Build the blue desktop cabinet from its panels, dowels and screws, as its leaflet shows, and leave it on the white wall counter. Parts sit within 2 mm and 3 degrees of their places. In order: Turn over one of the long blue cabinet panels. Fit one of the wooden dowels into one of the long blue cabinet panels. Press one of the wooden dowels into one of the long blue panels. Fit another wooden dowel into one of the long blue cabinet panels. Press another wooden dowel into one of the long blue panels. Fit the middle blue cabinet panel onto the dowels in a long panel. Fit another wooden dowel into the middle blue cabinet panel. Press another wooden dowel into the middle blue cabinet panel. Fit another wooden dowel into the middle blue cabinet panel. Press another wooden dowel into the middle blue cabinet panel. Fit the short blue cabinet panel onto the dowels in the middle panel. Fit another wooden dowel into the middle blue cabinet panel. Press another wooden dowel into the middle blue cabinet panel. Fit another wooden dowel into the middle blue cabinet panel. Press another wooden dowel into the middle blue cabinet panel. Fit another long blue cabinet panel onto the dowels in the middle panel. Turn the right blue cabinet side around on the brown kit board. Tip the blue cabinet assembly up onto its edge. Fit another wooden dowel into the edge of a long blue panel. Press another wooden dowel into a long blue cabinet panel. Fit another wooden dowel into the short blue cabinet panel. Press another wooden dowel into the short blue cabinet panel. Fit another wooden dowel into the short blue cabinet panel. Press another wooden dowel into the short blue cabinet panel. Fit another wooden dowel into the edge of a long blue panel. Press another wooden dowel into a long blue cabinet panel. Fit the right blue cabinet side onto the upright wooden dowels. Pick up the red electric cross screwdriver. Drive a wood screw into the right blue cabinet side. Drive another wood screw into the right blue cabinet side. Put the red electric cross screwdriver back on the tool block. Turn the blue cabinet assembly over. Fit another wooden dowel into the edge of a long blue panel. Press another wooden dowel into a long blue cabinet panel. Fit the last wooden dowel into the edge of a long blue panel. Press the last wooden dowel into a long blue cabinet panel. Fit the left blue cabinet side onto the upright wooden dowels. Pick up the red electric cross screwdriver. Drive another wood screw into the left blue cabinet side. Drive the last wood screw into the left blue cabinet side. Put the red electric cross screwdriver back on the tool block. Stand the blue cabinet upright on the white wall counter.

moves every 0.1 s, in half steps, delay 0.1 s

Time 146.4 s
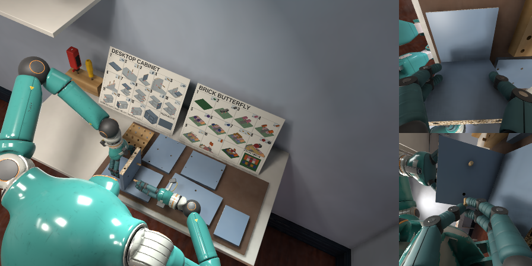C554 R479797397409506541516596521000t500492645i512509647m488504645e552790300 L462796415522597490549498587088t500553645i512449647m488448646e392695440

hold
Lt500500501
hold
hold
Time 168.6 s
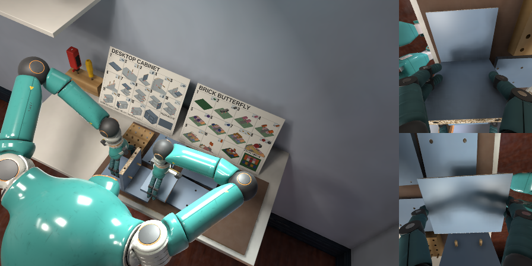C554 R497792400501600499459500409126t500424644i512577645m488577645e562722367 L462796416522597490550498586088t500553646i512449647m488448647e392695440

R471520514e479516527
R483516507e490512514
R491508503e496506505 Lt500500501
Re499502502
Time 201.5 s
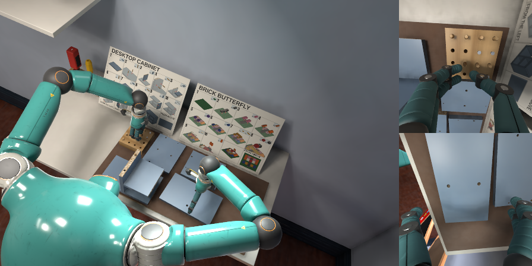C554 R540797390499600501546500589126t500413638i512586639m488586639e579721328 L471799459499600500540500592013t500516645i512486647m488485647e408705442

L500510500e504498499
hold
hold
hold
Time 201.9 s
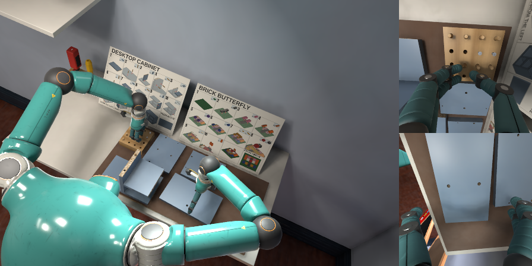C554 R540797390499600501546500589126t500413638i512586639m488586639e579721328 L471801459500600500540500592013t500516645i512486647m488485647e409705442

L501508498
L501516498
L500522500
L500524500
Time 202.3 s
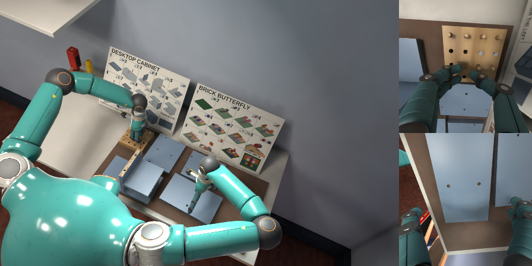C554 R540797390499600500546500589126t500413638i512586639m488586639e579721328 L472803459500600500540500591013t500516645i512486647m488485647e409706442

L500520500
L500514500
L500510500
hold
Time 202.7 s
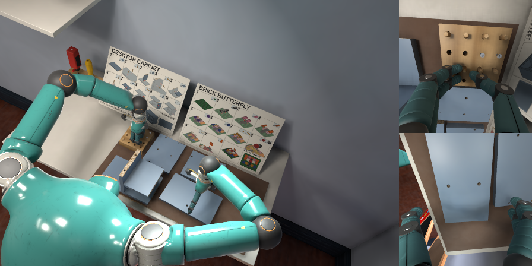C554 R540797390499600500546500589126t500413638i512586639m488586639e579721328 L472807459500600500540500592013t500516645i512486647m488485647e410709442

L500504500
Lt500496500i500505500m500505500
Lt500495500i500506500m500506500
Li500506499
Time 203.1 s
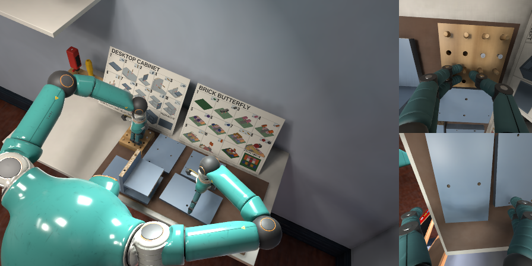C554 R540797390499600500546500589126t500413638i512586639m488586639e579721328 L472807459500600500540500592007t500513645i512489647m488488647e410709442

Lt500495500i500506499m500506499
Lt500495500i500501499m500506499
Lt500499500i500501500m500501500
Lt500497498i500504498m500501499
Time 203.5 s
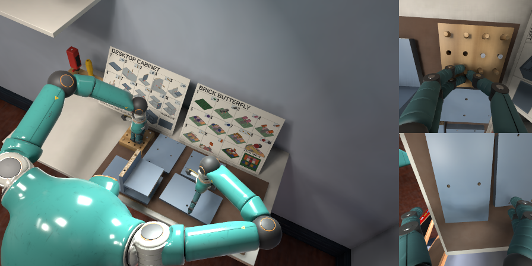C554 R540797390499600500546500589126t500413638i512586639m488586639e579721328 L472807459500600500540500592000t500509646i512490647m488494646e410709442

Lt500495497i500507497m500502498
hold
Li500507497m500503499
hold
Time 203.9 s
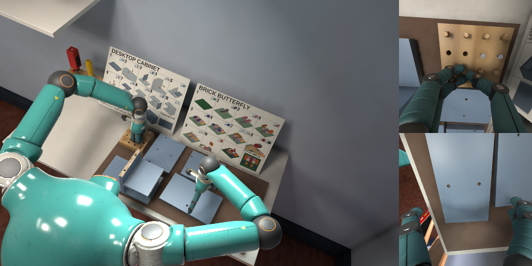C554 R540797390499600500546500589126t500413638i512586639m488586639e579721328 L472808459500600500540500592000t500508645i512491647m488496645e410709442

hold
L500498500
L500494500
L500488500
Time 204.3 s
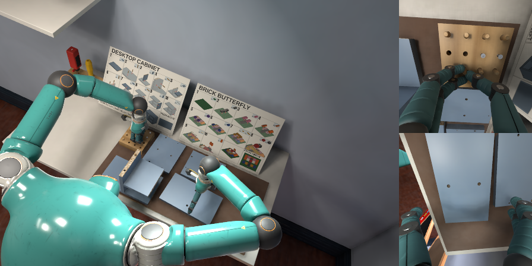C554 R540797390499600500546500589126t500413638i512586639m488586639e579721328 L472807459500600500540500592000t500508645i512491647m488497645e410709442

L500478500
L500464500
L500456500
L500470500
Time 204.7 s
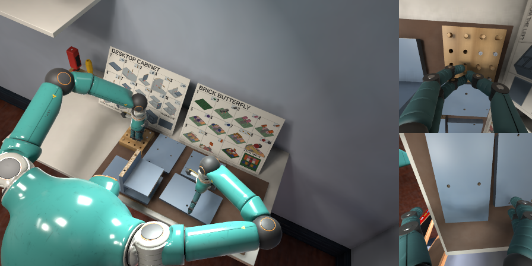C554 R540797390499600500546500589126t500413638i512586639m488586639e579721328 L472800459500600500540500592000t500508645i512491647m488497645e408705442

hold
L500500500499500502500
hold
hold
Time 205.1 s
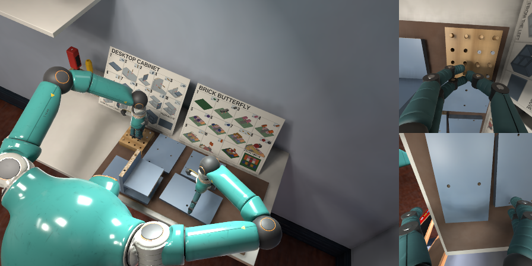C554 R540797390499600500546500589126t500413638i512586639m488586639e579721328 L472799459500600500540500592000t500508645i512491647m488497645e408704441

L491486482
L479468460
L468450440498500499500
L462440426
